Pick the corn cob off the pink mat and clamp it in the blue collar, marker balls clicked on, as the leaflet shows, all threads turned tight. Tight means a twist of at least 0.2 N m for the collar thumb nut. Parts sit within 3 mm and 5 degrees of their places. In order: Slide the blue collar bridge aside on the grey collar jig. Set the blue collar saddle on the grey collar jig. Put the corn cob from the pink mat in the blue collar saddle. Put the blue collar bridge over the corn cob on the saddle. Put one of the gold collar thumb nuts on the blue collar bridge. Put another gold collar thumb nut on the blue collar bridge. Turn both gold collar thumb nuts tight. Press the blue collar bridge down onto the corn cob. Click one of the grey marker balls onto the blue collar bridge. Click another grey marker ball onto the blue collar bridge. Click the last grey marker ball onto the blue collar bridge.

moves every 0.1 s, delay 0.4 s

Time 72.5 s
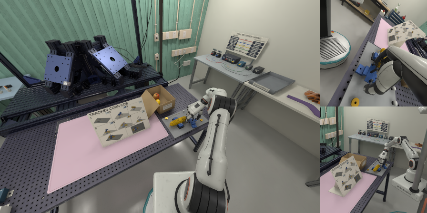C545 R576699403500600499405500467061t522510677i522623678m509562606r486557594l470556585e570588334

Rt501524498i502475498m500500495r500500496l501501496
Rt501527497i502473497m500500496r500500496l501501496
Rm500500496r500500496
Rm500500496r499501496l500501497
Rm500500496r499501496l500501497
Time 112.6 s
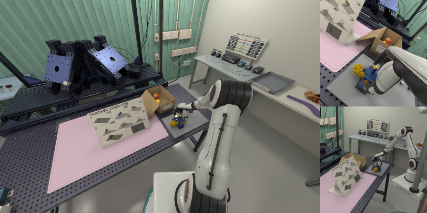C545 R544691402485598487435500576059t521511677i521621678m509562605r486558594l470555584e556557317

R501500498500527500500
R501500497500529500500t506506501i499495500
R500499497501529499500t508509501i499492500
R499498497501527499500t509511501i499490500
R499494497500518499500t508513501i500490500
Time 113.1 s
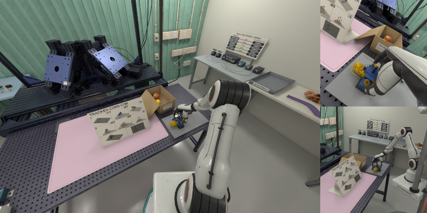C545 R544694402483598488445501584067t516506676i522627678m509562605r486558594l470555584e556558318

R500489499500506499500t504512500i500491500
R499489501500490500500i501493500
R499494500500477500500
R500498500500472500500t497496500i501501500
R500499500500470500500t496495500i501503500
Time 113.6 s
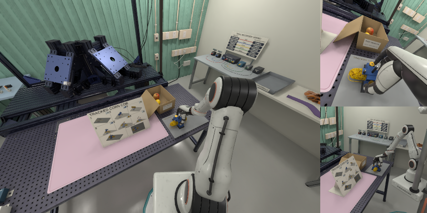C545 R544693402480598496485501599058t525512677i520621678m509562605r486558594l470555584e551551310

R500501500500471500500t494495500i501504501
R500503499499475501500i500504500
R500507499499486501500t499499500
R501510499500497501500
R500508498500511501500
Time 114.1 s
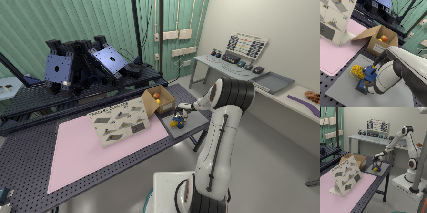C545 R544691402484598489443500582056t523513677i522619678m509562605r486558594l470555584e555555314

R501504498500522500500
R501500498500526500500t503503500i499497500
R501500498500529500500t506505501i498494501
R500499498501530499500t508508501i498491501
R499498497501527499500t509511501i498489501
